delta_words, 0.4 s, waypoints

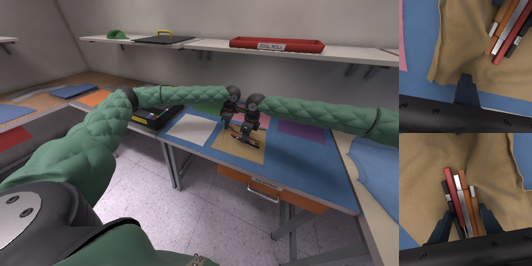R 249 496 531, 0 100 0, 60 0 80, 51. L 160 498 626, 0 100 0, -45 0 -89, 0. Base. Camera 1272, 0 66 75, 100 0 0

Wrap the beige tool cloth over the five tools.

R right 3 up 1 near 3 tipaway 0 close 4 L down 2 near 1 tipaway 0 B500500500
